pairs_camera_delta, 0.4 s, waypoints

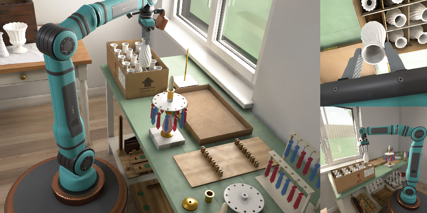R -74 -340 1675, -6 83 55, -36 -53 77, 42. Base. Camera 962, 6 -83 -55

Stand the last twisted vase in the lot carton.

position x=-11 y=+93 z=+66 rotation rx=+0.2 ry=-0.1 rz=+0.2 grip=-10 | base forward=+0 left=+0 turn_left=+0.0
